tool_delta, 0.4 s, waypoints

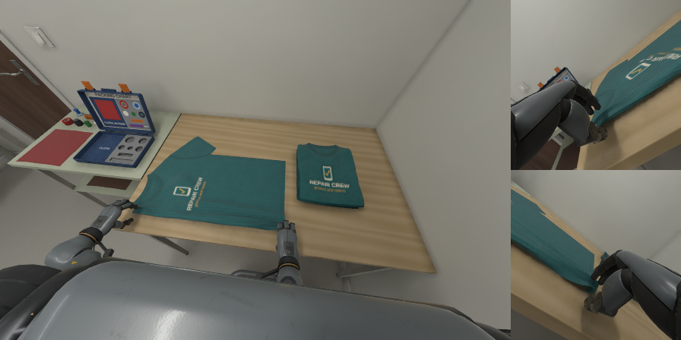R 100 683 182, 6 89 46, 12 -46 88, 36, tips 17 20 123, 26 73 125, 6 73 124, -15 73 121. L -517 683 265, 6 89 46, -11 46 -88, 36, tips 17 -21 124, 26 -73 125, 6 -73 125, -15 -73 121. Base. Head 7 54. Camera 1520, 0 81 58, 100 0 0

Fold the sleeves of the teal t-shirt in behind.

R500500472510499500501t500499500i500500500m500500500r500499500 L501500472490500500499t500501500i500500500m500499500r499500500 B500500500
